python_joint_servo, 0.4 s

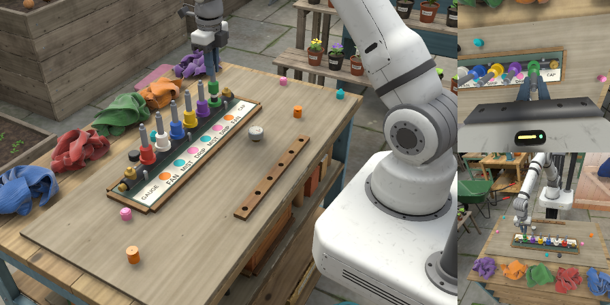R joints 11 39 84 0 57 -17, 660 -112 168, 0 0 -100, 12 -99 0, 14. Torso joints 537. Base. Camera -104 746 752, 51 -61 -61, -78 -62 -4
arm.servo_j([0.186, 0.682, 1.474, 0.002, 0.987, -0.304])
arm.gripper.move(0.014)
torso.move(0.537)
base.move(0.000, 0.000, 0.000)

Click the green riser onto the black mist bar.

arm.servo_j([0.187, 0.704, 1.490, 0.002, 0.948, -0.305])
arm.gripper.move(0.000)
